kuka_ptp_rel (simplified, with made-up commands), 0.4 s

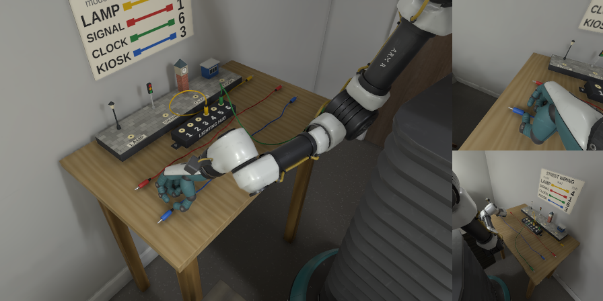R joints 3 15 92 -19 -62 94, 483 -402 20, 46 11 -88, 24 -97 0, 6, tips 17 32 107, 18 62 108, 6 43 74, -10 40 66, -21 39 60. Torso joints 389. Base. Camera 657 44 633, -44 -58 -69, -79 61 -1

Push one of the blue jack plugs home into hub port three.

PTP_REL {A1 1.56, A2 -1.34, A3 -5.56, A4 -1.87, A5 3.88, A6 1.34}
GRIP(6.2)
